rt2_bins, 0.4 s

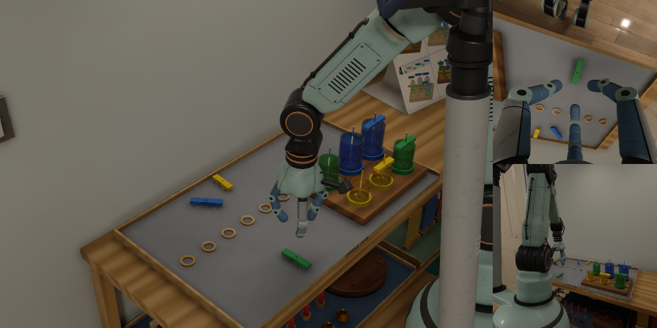R 286 124 122, 0 -1 -100, 22 98 -1, 46, tips 0 -31 146, 26 16 146, -26 16 146. Base. Camera -315 882 948, 57 -58 -58, -72 -70 -1

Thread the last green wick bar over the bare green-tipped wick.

0 126 135 83 128 128 171 172 128 128 128 128 128 128 128 128 128 128 128 128
